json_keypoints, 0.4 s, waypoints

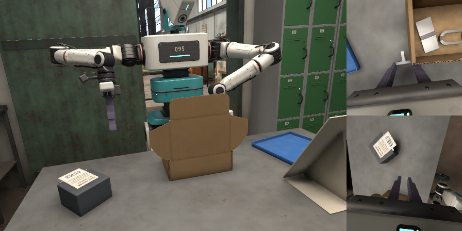R 399 -345 182, 27 0 -96, -96 2 -27, 22. L 379 100 19, 8 0 -100, 4 -100 1, 55. Base. Camera 1277 -293 460, -94 20 -28, 23 97 -6
{"right": {"points": [366.6, -345.0, 297.3, 419.0, -345.0, 187.4, 378.4, -344.4, 176.1]}, "left": {"points": [369.5, 100.2, 138.3, 380.9, 62.3, 19.0, 377.9, 137.3, 18.5]}, "base": [0.0, 0.0, 0.000]}

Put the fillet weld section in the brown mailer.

{"right": {"points": [366.8, -345.3, 297.8, 418.9, -345.0, 187.7, 378.4, -344.7, 176.5]}, "left": {"points": [368.6, 99.8, 211.0, 378.6, 67.1, 91.5, 375.7, 132.1, 91.2]}, "base": [-0.3, 0.1, 0.001]}
